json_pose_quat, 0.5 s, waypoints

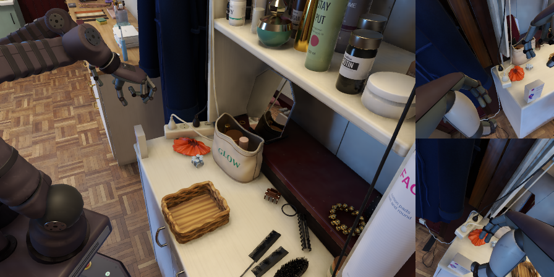R 437 -205 228, 8 7 -99, 68 -73 0, 48, tips 15 10 140, 24 73 141, 6 73 141, -9 32 70, -22 32 63. L 539 -21 210, -23 -21 -95, -68 74 0, 32, tips 15 -19 140, 24 -66 140, 6 -66 141, -9 -33 70, -22 -32 63. Camera -257 -706 724, 74 26 -62, 35 -94 1
{"right": {"position": [0.437, -0.205, 0.228], "rotation": [0.017, -0.930, -0.364, -0.049], "gripper": 0.048, "thumb": [0.015, 0.010, 0.140], "index": [0.024, 0.073, 0.141], "middle": [0.006, 0.073, 0.141], "ring": [-0.009, 0.032, 0.070], "little": [-0.022, 0.032, 0.063]}, "left": {"position": [0.539, -0.021, 0.210], "rotation": [0.147, 0.358, -0.920, 0.057], "gripper": 0.032, "thumb": [0.015, -0.019, 0.140], "index": [0.024, -0.066, 0.140], "middle": [0.006, -0.066, 0.141], "ring": [-0.009, -0.033, 0.070], "little": [-0.022, -0.032, 0.063]}}

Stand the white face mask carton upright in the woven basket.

{"right": {"position": [0.436, -0.206, 0.131], "rotation": [0.017, -0.931, -0.362, -0.048], "middle": [0.006, 0.073, 0.140], "ring": [-0.008, 0.032, 0.070], "little": [-0.022, 0.032, 0.062]}, "left": {"position": [0.540, -0.022, 0.128], "thumb": [0.015, -0.018, 0.140], "index": [0.024, -0.065, 0.141], "ring": [-0.009, -0.033, 0.071]}}
